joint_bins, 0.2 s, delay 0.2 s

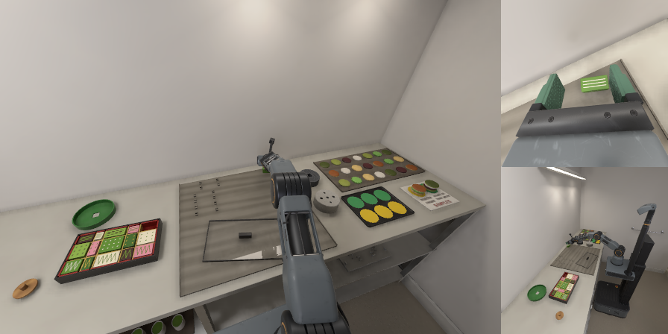R joints 15 60 58 -34 5 -145, 794 -203 98, 80 -26 -54, -31 -95 0, 75. Torso joints 490. Base. Head -18 37. Camera 23 139 682, 76 -25 -60, -31 -95 0

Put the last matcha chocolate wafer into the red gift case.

128 129 126 131 129 125 204 128 128 128 128 128 128
